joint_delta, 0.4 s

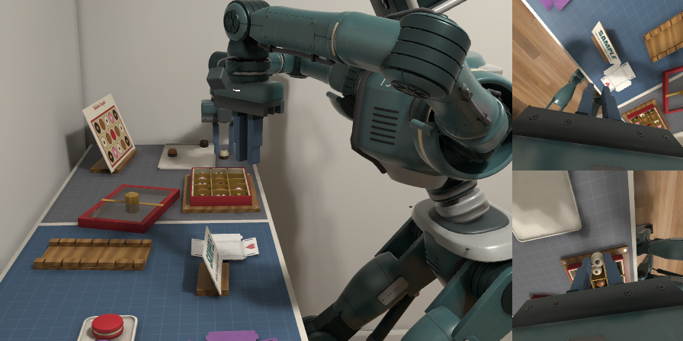R joints 106 82 -102 122 -87 93 -42, 355 -360 73, 0 -2 -100, -99 14 0, 25. L joints 125 41 -103 105 -63 93 -85, 410 163 206, -1 1 -100, 54 -84 -1, 16. Torso joints 258. Base. Camera 612 1070 467, -22 -93 -30, -97 23 2

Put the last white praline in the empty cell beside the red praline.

R517362474564528453694499 L501500500499501501500500 T499 B500500500
